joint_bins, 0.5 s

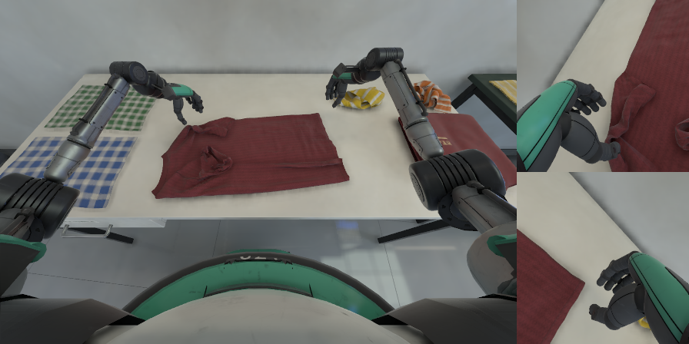R joints 53 27 -26 62 41 -65 -5, 677 -281 898, 1 0 -100, 98 21 0, 30, tips 15 24 124, 21 69 125, 4 70 125, -12 70 121, -28 72 109. L joints 45 38 -31 81 59 -67 -16, 602 240 892, 0 0 -100, -84 55 0, 60, tips 15 -9 124, 21 -85 125, 4 -84 125, -12 -85 121, -28 -87 109. Torso joints 283. Base. Head 0 54. Camera 108 0 1322, 51 0 -86, 0 -100 0

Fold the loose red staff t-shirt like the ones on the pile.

133 122 126 117 123 133 130 82 128 128 128 128 128 128 128 128 128 128 128 128 128 128 128 135 118 123 116 115 132 140 113 128 122 128 128 133 128 128 133 128 128 135 128 128 135 128 128 128 128 128 128 128
